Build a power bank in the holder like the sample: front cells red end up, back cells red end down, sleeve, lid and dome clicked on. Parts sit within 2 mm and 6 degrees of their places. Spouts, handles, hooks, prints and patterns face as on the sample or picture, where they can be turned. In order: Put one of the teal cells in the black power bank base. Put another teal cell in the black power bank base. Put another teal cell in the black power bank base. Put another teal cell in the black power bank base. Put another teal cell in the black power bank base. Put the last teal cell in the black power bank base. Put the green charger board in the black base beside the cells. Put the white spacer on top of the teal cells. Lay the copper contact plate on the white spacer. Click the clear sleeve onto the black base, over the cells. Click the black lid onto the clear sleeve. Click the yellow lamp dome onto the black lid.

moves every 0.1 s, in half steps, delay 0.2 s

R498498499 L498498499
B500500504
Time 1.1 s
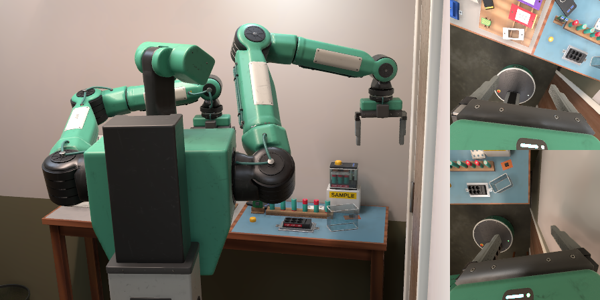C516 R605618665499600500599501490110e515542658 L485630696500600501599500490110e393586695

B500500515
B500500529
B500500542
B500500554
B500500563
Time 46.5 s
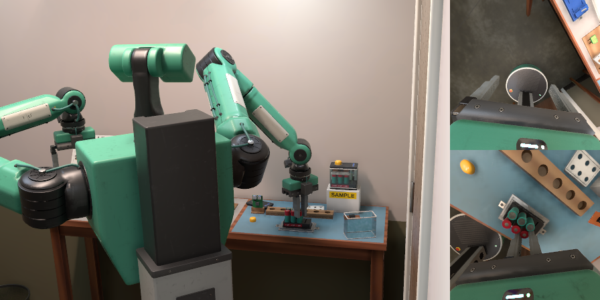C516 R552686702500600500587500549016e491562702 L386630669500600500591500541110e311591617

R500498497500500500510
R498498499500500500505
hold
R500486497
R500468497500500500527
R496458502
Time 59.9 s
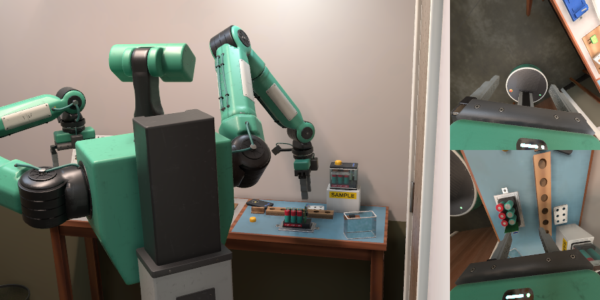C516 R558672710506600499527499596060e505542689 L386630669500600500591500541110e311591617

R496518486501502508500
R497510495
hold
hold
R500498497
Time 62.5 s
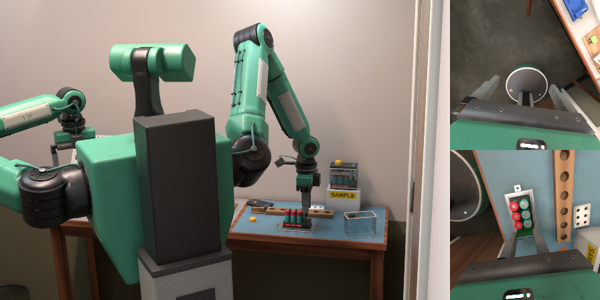C516 R557682705500600500528500596035e519543690 L386630669499600500591500541110e311591617

R500510497
R500510497
R500510497
hold
R498502499
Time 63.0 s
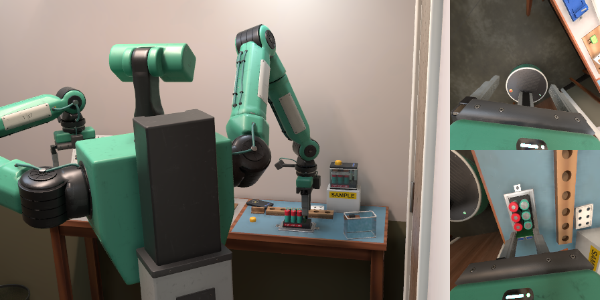C516 R557684704500600500528500596035e521545691 L386630669499600500591500541110e311591617

R500500500
hold
R500500497
R500500497
hold
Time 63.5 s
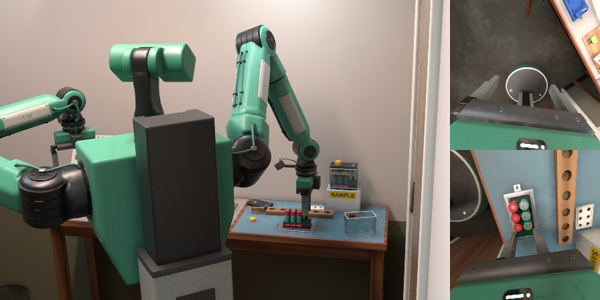C516 R557684705500600500528500596035e520545691 L386630669500600500591500541110e311591617

R500500497500500500510
R500500497500500500509
hold
hold
R498486499
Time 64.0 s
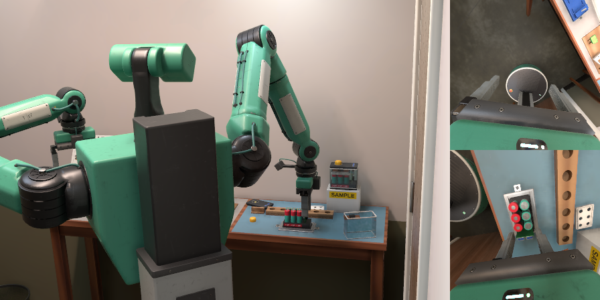C516 R557685704500600500528500596044e521545691 L386630669499600500591500541110e311591617

R498468499
R500458503
R502456510
R507472529498498496500
R510496557496496489500
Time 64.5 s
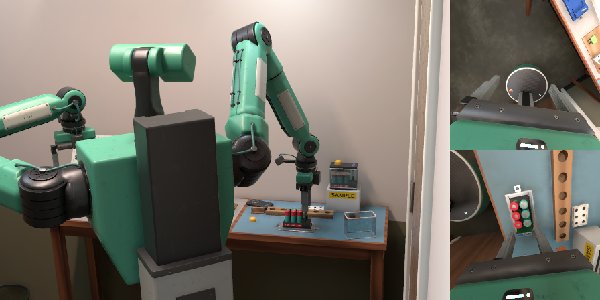C516 R557678705500600500528500596044e514541689 L386630669499600500591500541110e311591617

R514518578495498483460
R516530588497498482460
R517536586497496482464
R517538581497496482500e458586546
R515538574498496483500e463586539
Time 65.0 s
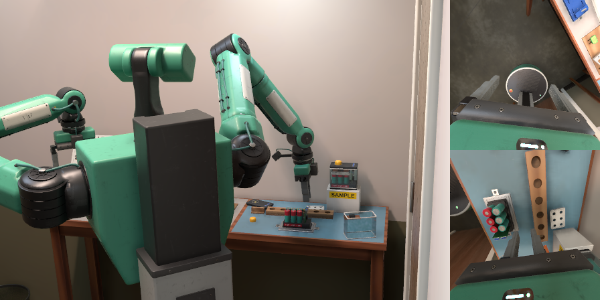C516 R561681725512599497526500597004e497559701 L386630669499600500591500541110e311591617

R514536565498496483500e462586534
R512530549497496482500e461580525
R509522528497496482500
R504512511497498487500
hold
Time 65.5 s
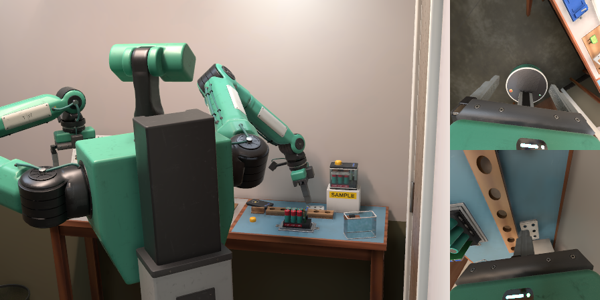C516 R565691742529595493522500598000e487579709 L386630669499600500591500541110e311591617

R501498498501500498500
hold
hold
R498500499
R501502498
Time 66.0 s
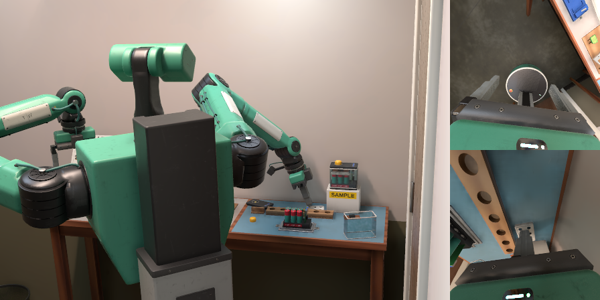C516 R565693743533594493522500598000e486582709 L386630669499600500591500541110e311591617

R501504498
R501506498
R500506497
R500506497
R500506497
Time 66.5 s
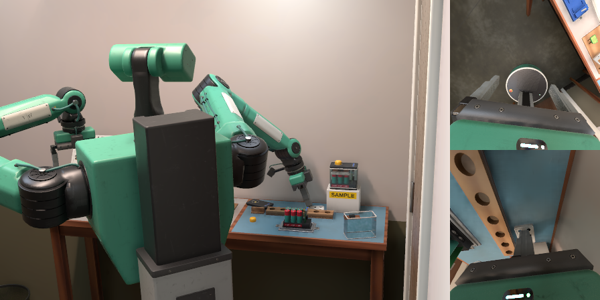C516 R566694743533594493522500598000e486583710 L386630669499600500591500541110e311591617

R500506497
R500498497
hold
hold
hold
hold
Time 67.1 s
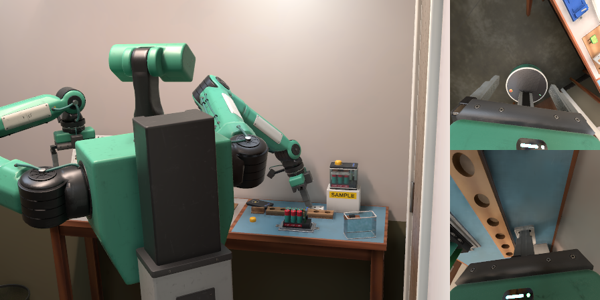C516 R565695743533594493522500598000e486583710 L386630669499600500591500541110e311591617

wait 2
R501500498
R500502500
R492502504
R482502509
R478502511
R476502511
R476502511
R477502512
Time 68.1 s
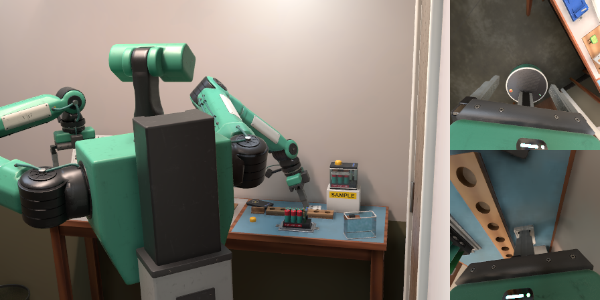C516 R562695745533594493522500598000e482585709 L386630669500600500591500541110e311591617

R477502512
R477502512500500500500
R480502509
R484502507
hold
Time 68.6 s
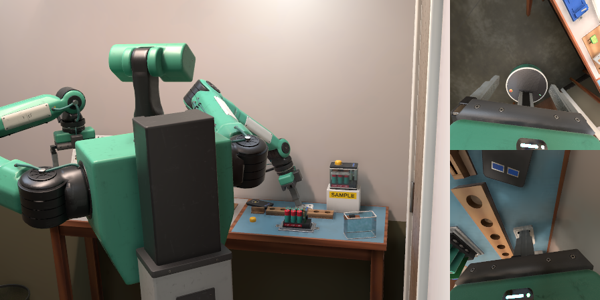C516 R556695749533594492522500598000e478587709 L386630669500600500591500541110e311591617

R497502500
hold
hold
R501486498
R505472497
R518472494502500510500
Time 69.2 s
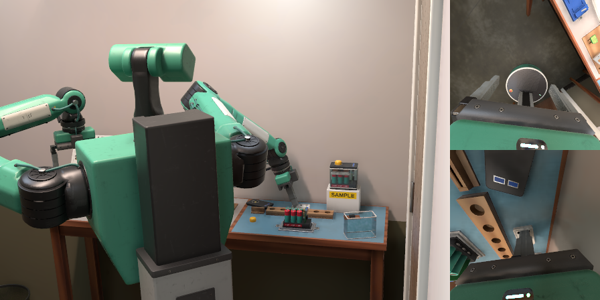C516 R554695750533594492522500598000e477587708 L386630669500600500591500541110e311591617

R528484491503500518540
R523502493505500525540
R510514498506500528540
R501510498503500518531
hold
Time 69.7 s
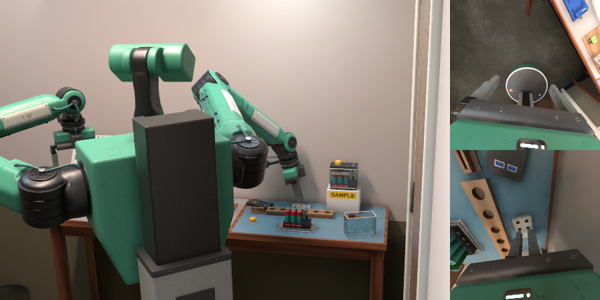C516 R559692749519598495522500598034e493577709 L386630669499600500591500541110e311591617

hold
hold
hold
hold
R499508494502500501500
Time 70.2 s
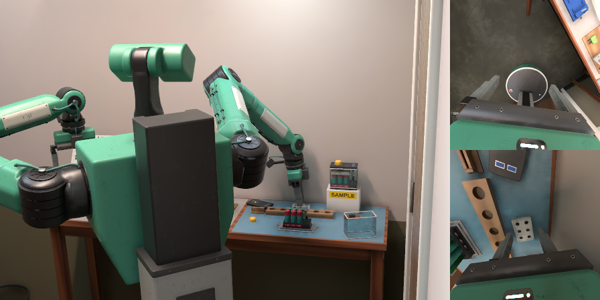C516 R558693749514599496522501598054e495576709 L386630669500600500591500541110e311591617

R498516493
R499516494e509510505
R500512497
R500506497
hold
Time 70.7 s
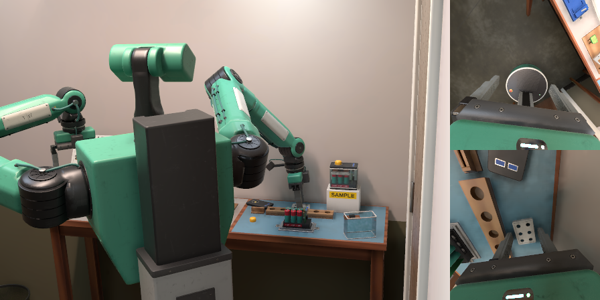C516 R558696748513599497522500598054e497577710 L386630669499600500591500541110e311591617

hold
R498498499501498498460
R498498499501498498460
R500496497500500500460
R501498498500502500490
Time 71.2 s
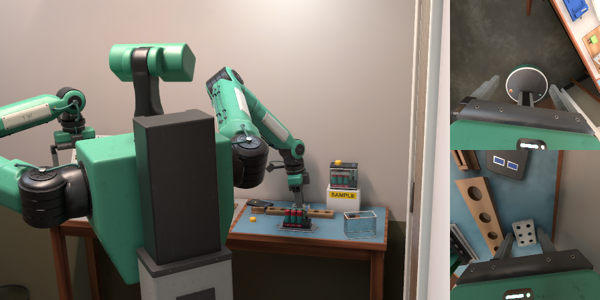C516 R558697748514599497521500598042e496578710 L386630669499600500591500541110e311591617

R501494498502500501490
R499478494502500501490
R497460487500500500500
R491450464
R484450438500502500500
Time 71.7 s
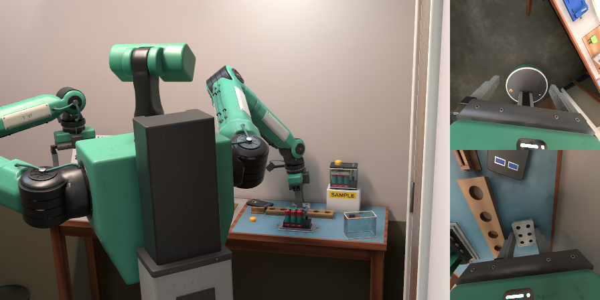C516 R558694748513599498522499598041e496574709 L386630669499600500591500541110e311591617

R479454418500504500500
R475462407500504500500
R474470402500504500500
R476474403497504500500e493444464
R477480411497504500500e499452466
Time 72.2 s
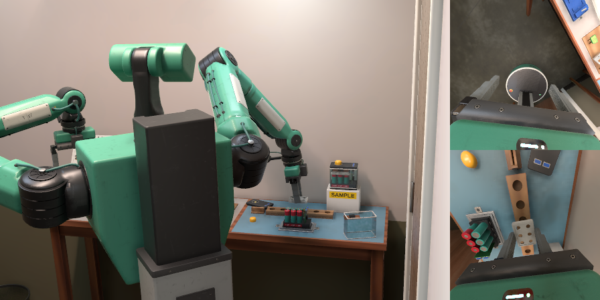C516 R553683728513599498524499597041e491556699 L386630669499600500591500541110e311591617

R481488422500504500500e501464473
R487498446500504500500e504482485
R492504468499504502500
R495504483
hold
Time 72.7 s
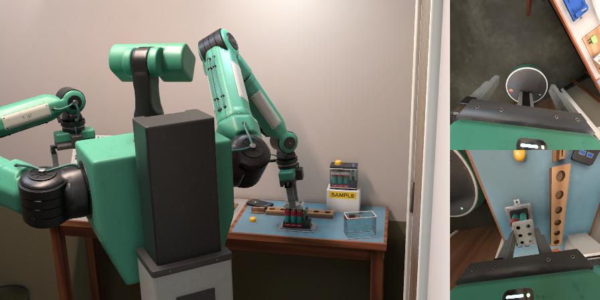C516 R548680708513599497527499596041e494546692 L386630669500600500591500541110e311591617

hold
R501498498
R503502500
R503506500500500497500
R503508500
R500508500
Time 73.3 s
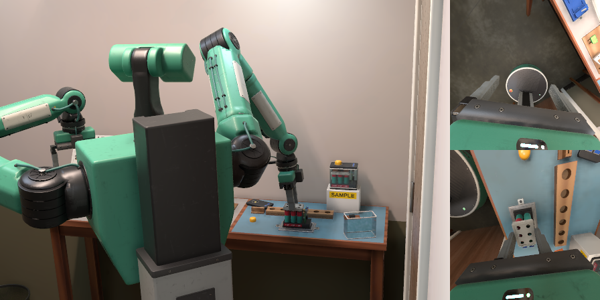C516 R548681707513599496528500596041e494547693 L386630669499600500591500541110e311591617

R500510497
R500510497
R501512498
R501512498
R501506498
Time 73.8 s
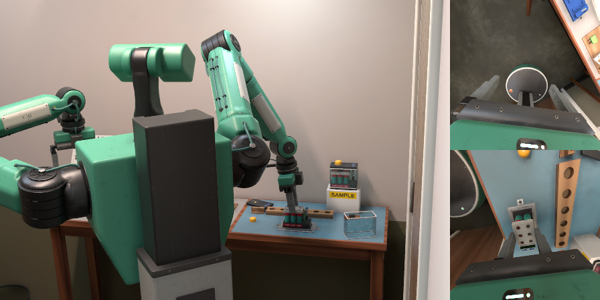C516 R548683707514599496528500596041e495548694 L386630669500600500591500541110e311591617

R501502498
R501500498
hold
hold
hold
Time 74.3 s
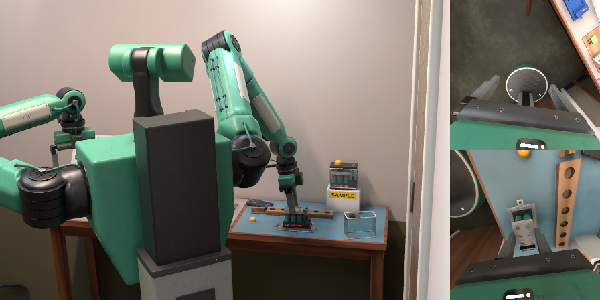C516 R548683707514599496528500596041e495548694 L386630669500600500591500541110e311591617

R500500497500500500510
R500500497500500500507
hold
hold
R501492498
R501476498
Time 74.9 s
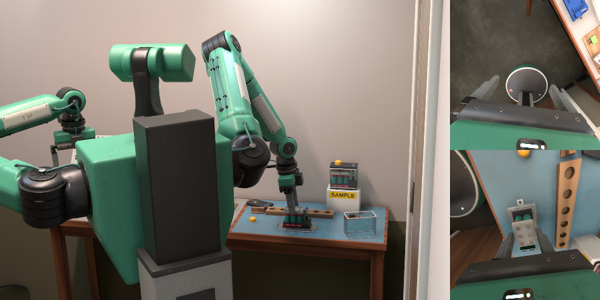C516 R548683707514599496528500596048e495548694 L386630669499600500591500541110e311591617

R506460499500502500500
R522450502503510500500
R541452507506518502482
R557460513507526503500
R568468514507532503500
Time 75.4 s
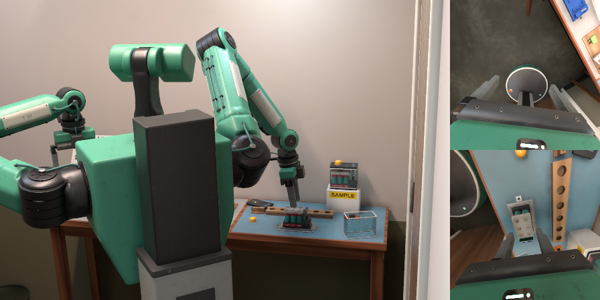C516 R551674708514599497533499594048e492545690 L386630669500600500591500541110e311591617

R571474517509534502500
R571478517509536502500e540512514
R573478515507536503500
R574482517509534505500
R573490518509534505500
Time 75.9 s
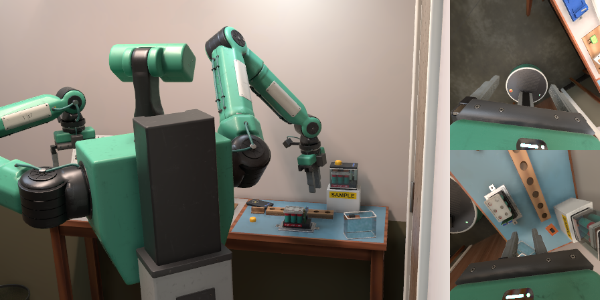C516 R568667712510599500558494581030e500546693 L386630669500600500591500541110e311591617

R571502517507534503500
R570518516507534503500
R563532515509534505500
R550548512508536506500e560542521
R539558509508536506500
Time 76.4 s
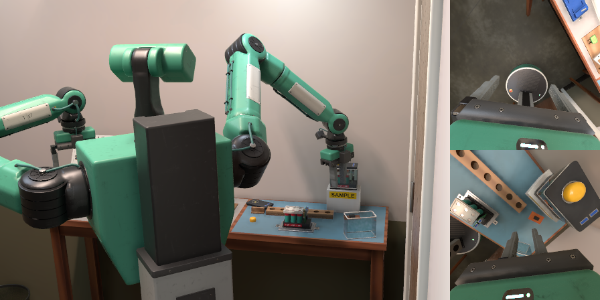C516 R590668718506600505584492554030e518555699 L386630669500600500591500541110e311591617

R526562506506534505500
R515560504506534505500
R506558502508534506500
R504554501508534506500
R501540498506534508500
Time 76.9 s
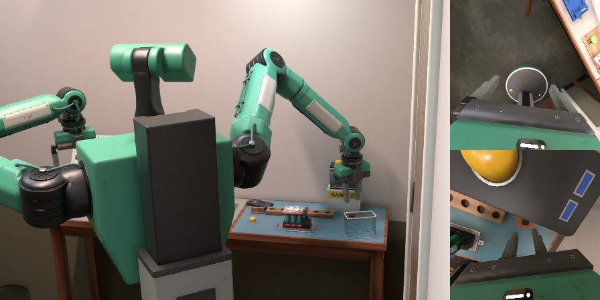C516 R598685721503599510597495522030e531567704 L386630669499600500591500541110e311591617

R498524499505530507500
R498508499503516503500
R498500499502504501500
hold
hold
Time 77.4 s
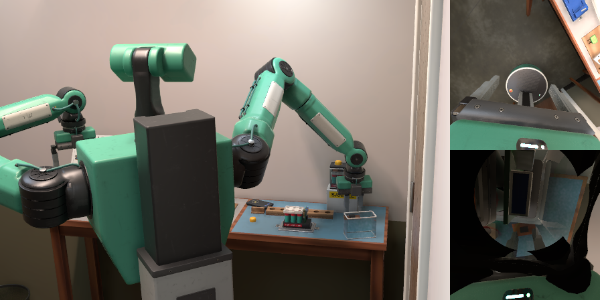C516 R599693721500599514600500498030e535571704 L386630669499600500591500541110e311591617

hold
hold
R497496497
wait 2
R498504499
R498512499
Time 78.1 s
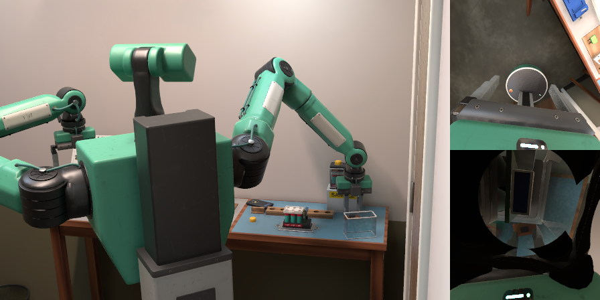C516 R598693721500599514600500499030e534571704 L386630669499600500591500541110e311591617

R500512497
R501508498
hold
hold
R498498496500500500470
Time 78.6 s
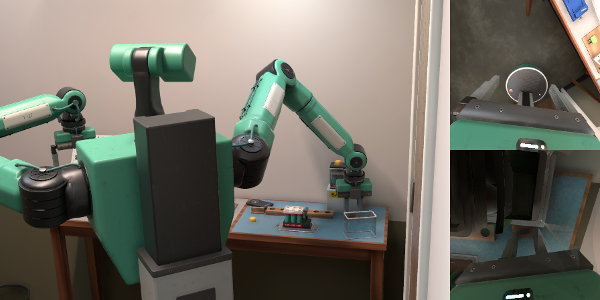C516 R598696721500599514600500499030e536573705 L386630669499600500591500541110e311591617

hold
hold
hold
R498494499
R498482499e495488496
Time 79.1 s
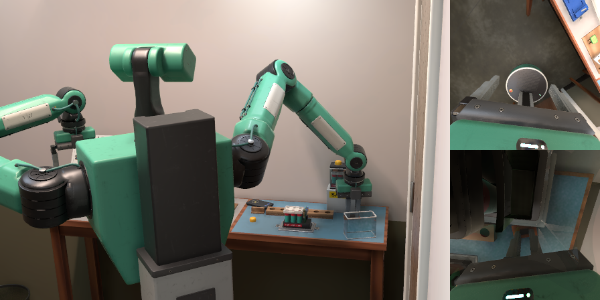C516 R598696721500599514600500499018e536573705 L386630669499600500591500541110e311591617

R494466495
R475456490500504500500
R451452484500508500500
R434456480500508500500
R424462477500510500500
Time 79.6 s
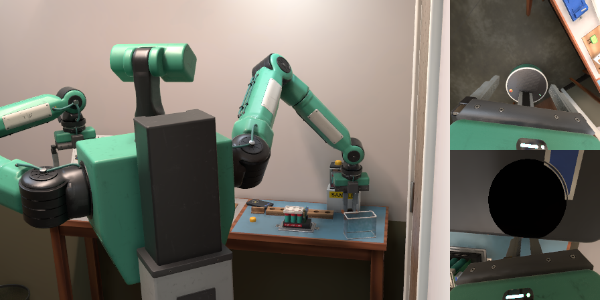C516 R593688719501599514600500496018e529565703 L387630669499600500591500541110e311591617

R418466474500510500500
R415468475500510500500e430456482
R413472473499510502500
R413474471499510502500
R416480473500510500500
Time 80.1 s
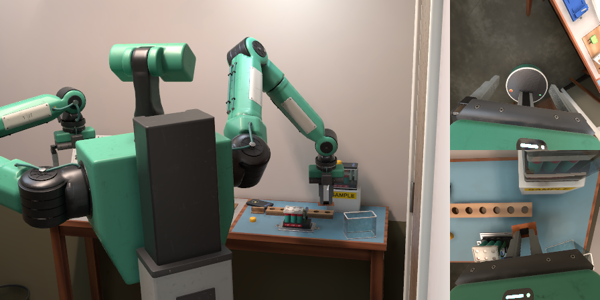C516 R572680714502599514599500487018e514555699 L386630669499600500591500541110e311591617

R419484476500510500500e433474474
R428492478502510501500
R440500479500510503500
R462510487499510502500
R482516493500510500500
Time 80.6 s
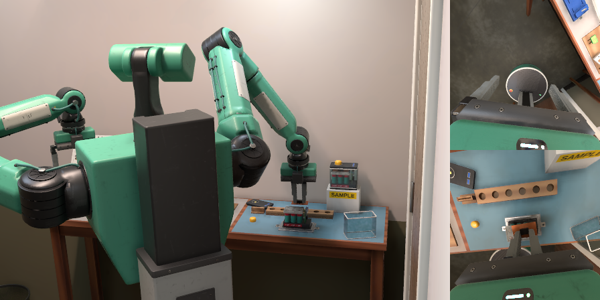C516 R549676707503599513597500476018e494546692 L386630669499600500591500541110e311591617

R495510496
R500502497
hold
hold
hold
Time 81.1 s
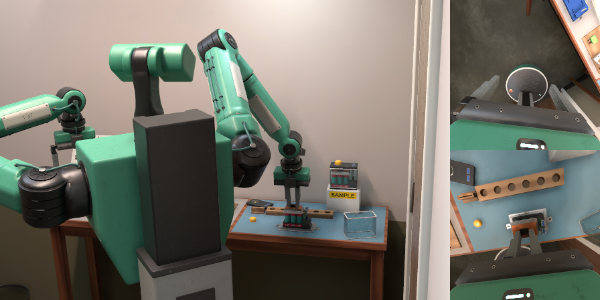C516 R547678706504599513596500472018e492547692 L386630669499600500591500541110e311591617

hold
R500500500
hold
hold
R501498498
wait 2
R501500498
R501504498500502500500
R501506498
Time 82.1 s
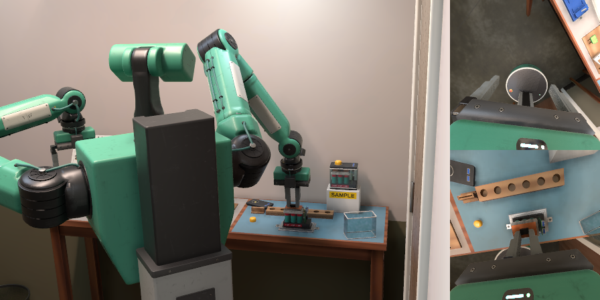C516 R547679706504599513596500472018e493547693 L386630669500600500591500541110e311591617

R501504498
R500504497
R501504496
R501504496
hold
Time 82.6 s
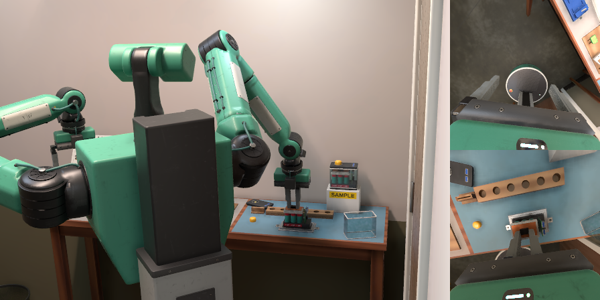C516 R547680706504599513596500471018e493548694 L386630669500600500591500541110e311591617

R500504497
hold
hold
hold
hold
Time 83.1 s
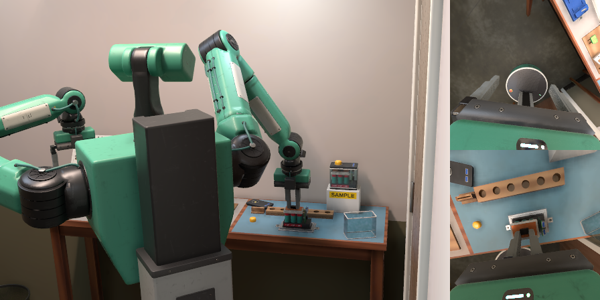C516 R547680706504599514596500471018e493548694 L386630669500600500591500541110e311591617

R501502496
R501500496
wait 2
R501502496
R500504497
R500504497
hold
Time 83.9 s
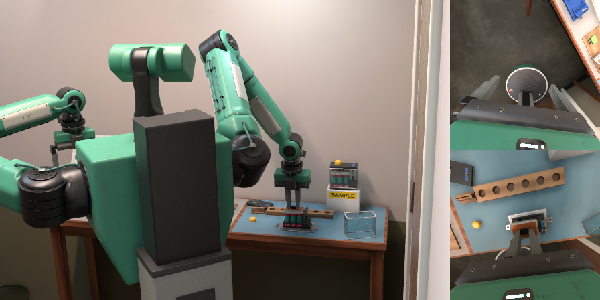C516 R547680706504599513596500471018e493548694 L386630669500600500591500541110e311591617

hold
R501500498
hold
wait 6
R501498498500500500510
R501498498500500500507
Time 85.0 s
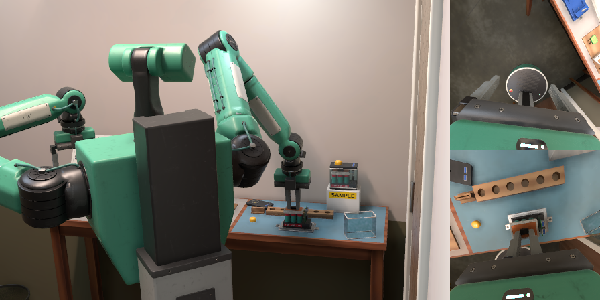C516 R547680706504599513596500471018e493548694 L386630669500600500591500541110e311591617

hold
hold
R500496497
R500486497
R508476494500498500500
R533476485497496500500
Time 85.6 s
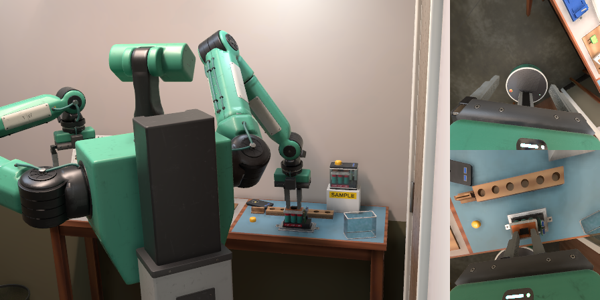C516 R547679706504599513596500471025e492548693 L386630669499600500591500541110e311591617

R560482474497492500540
R581490468494488501540
R591494464493484499540e574510514
R597498460494484501540
R598498459494484501533
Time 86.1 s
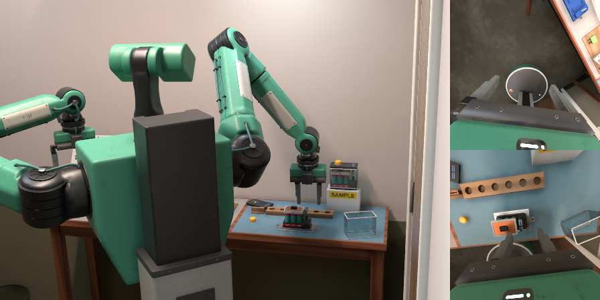C516 R564675699503600509598499481071e505547694 L386630669500600500591500541110e311591617

R597500460493484499500
R589502464493484499500
R582504466494486501500
R569506469494486501500
R547510477494484501500
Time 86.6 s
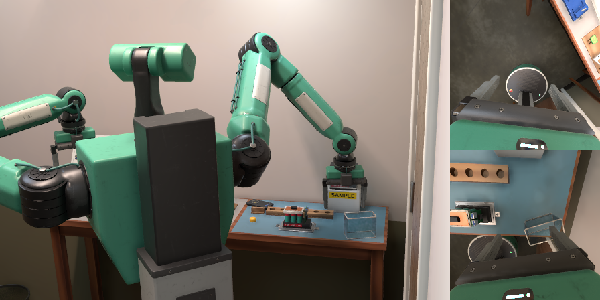C516 R590676689500600503600500496104e527553696 L386630669500600500591500541110e311591617

R526510487496486499500
R509504495498492499500
Re501500498
hold
R500498497
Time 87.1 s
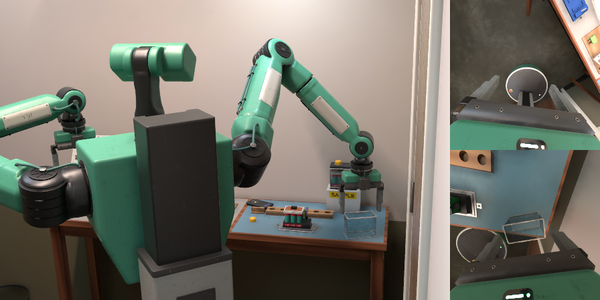C516 R597678686500600500600500506104e533556697 L386630669499600500591500541110e311591617

R500502497
R498516499498500499500
R497528497
R498528499
R500522497
